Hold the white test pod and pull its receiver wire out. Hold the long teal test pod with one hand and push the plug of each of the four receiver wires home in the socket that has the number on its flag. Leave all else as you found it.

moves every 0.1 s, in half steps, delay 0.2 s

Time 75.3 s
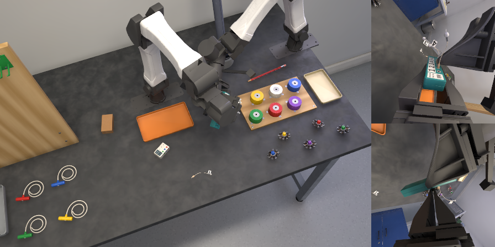C560 R515726391551583524541452577004 L513726391484533407443420482029

R400516586538492555500
R402516583535486555500
R409516572535490558500
R412516564536498559500
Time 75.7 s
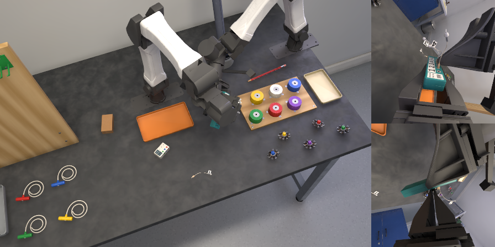C560 R515726391550583525540452578004 L513726391484533407443420482029

R409516569541506558500
R404514576541510552500
R404514579538504549500
R404514579535496549500
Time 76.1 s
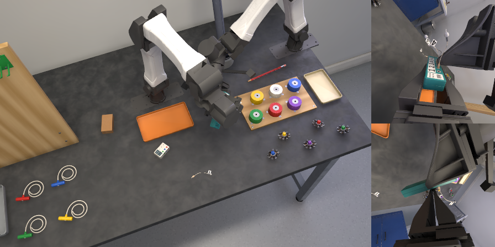C560 R515726391547584527542452577004 L513726391484533407443420482029

R404514579534494551500
R403514577
hold
hold
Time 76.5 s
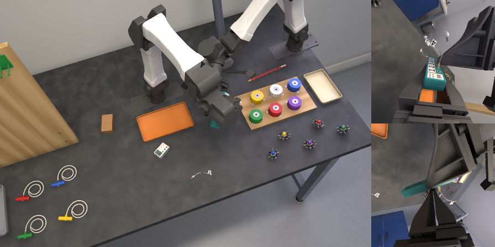C560 R515726391548584527542451577004 L513726391484533407443420482029

R417512567530496543500 L590430470476456512500
R432510556524496535500 L572442474481464509500
R446508542518498527500 L553454480484474507500
R464508529512498519500 L536468486489482505500
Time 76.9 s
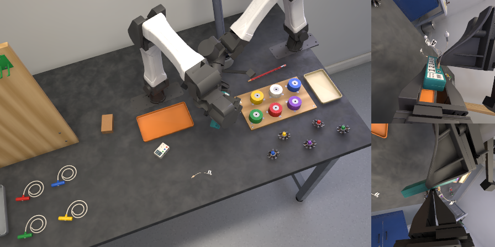C560 R515726391548583526542451577004 L512726391483533407443420482029

R477506513505500511500 L520480492493490504500
R491502505500500506500 L507490496496496504500
R496502498499500501500 L501494499498498504500
R496500496497500500510 L497496500500500503500
R499500499497498500508 L499498501
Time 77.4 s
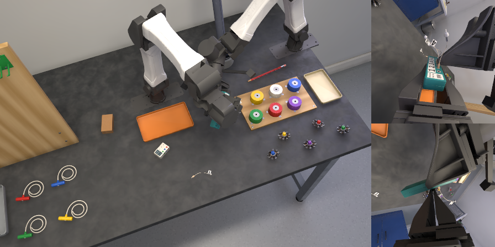C560 R516726390550583526541451577004 L512726392482533407443420483029

L501498499
hold
R496498496
R493486490497498503500
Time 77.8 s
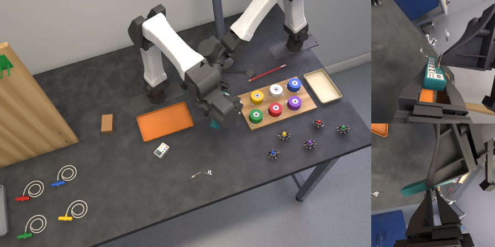C560 R516726390550583526540451578012 L511727392482533407443420483029

R492472480496494501500
R491468459489480502500
R491480443480464502500
R490504428473448503500 L507496496497492506500
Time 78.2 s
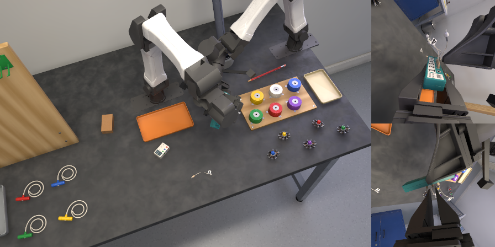C560 R515722388549583526538453580012 L511727392481533407443420483029

R484528419466438505505 L510496496495488510500
R473550416464434509500 L501500499498496504500
R462564418466434513500 L493502498503504497500
R450576418467434517500 L489502502503508497500
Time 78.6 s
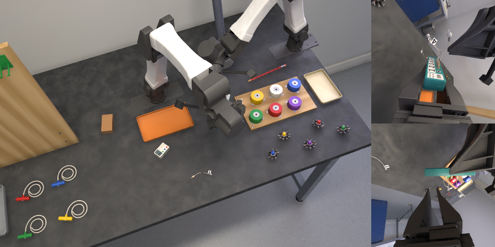C560 R513724375538589524509470595017 L512727392484532407445418481029

R443584419465436519500
R435592424465436522500 L496496501
R430598431468440524500
R435592443472448523500
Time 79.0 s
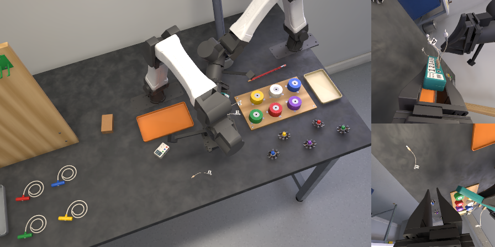C560 R503738360519597515470491595017 L511728392482534408443420482029

R445584456478458521500
R463566475487474512500
R478552488493488507500
R489532497
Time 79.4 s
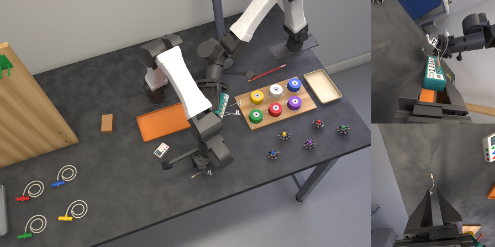C560 R492755350502600502442499581017 L511728392482534408443420481029

hold
hold
hold
R497516503
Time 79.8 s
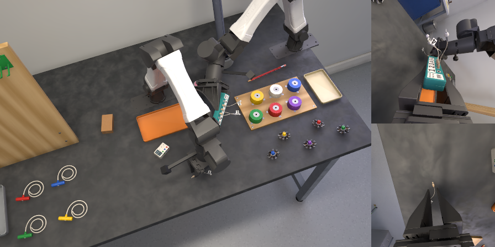C560 R491760349501600500439501580017 L511728392482534408443420481029

R497524503503500500500
R496528501
R499522501503500500500
R497518503506500500500
R497516506
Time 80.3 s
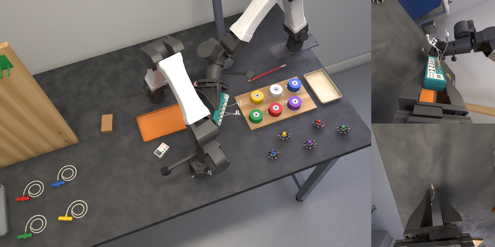C560 R490763349501600501440500580017 L511728392482534408443420481029

R497512506
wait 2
R498508504
R498504504503500500495
hold
R499504501501500499496
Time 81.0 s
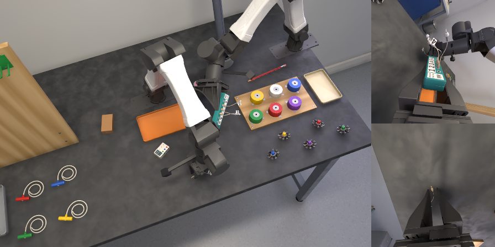C560 R491764349501600502439499580017 L511728392482534408443420481029

hold
R500504503503500500497
hold
hold
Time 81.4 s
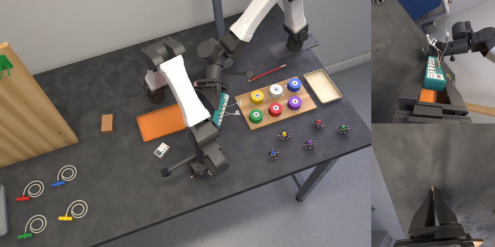C560 R490764349501600502439499580006 L511728392482534408443420481029

hold
R499482501501502499500
R500460506500504497504
R504442510498514489500
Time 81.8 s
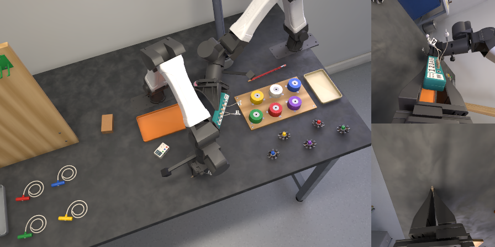C560 R490764349501600503439499580003 L511728392482534408443420481029

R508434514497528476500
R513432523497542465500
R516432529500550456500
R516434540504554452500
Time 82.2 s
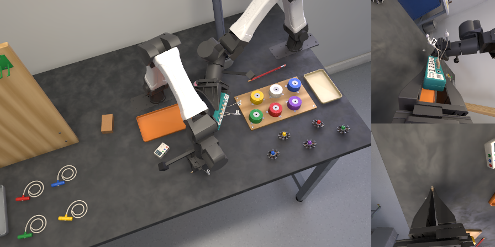C560 R491756351508600502446502584003 L511728392482534408443420481029

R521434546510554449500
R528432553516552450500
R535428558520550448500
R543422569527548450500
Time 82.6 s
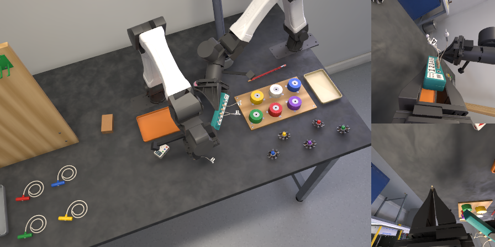C560 R494743358537593496480512597003 L511728392482534408443420481029

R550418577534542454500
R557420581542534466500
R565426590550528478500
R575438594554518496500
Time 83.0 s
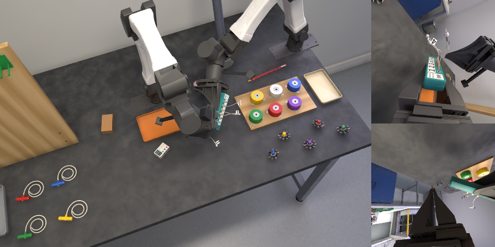C560 R502729369562578494512498599003 L511728392482534408443420481029

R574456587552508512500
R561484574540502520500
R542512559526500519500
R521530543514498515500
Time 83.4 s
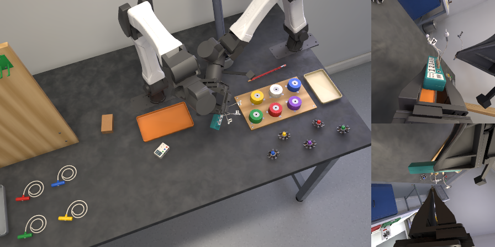C560 R515718386567574510524465590003 L511728392482534408443420481029

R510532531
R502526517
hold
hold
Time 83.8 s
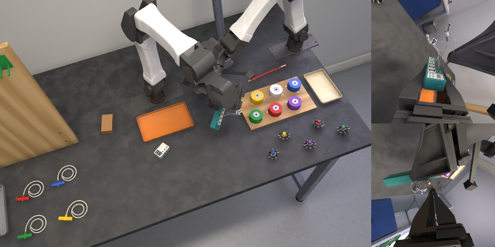C560 R521721394560577520527457586003 L511728392482534408443420481029

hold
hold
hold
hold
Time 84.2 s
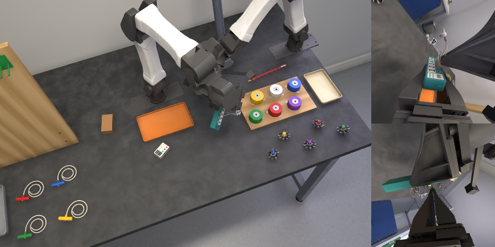C560 R521723395560578521527456586003 L511728392482534408443420481029

hold
R499502501
R494504503496500501500
R493506504
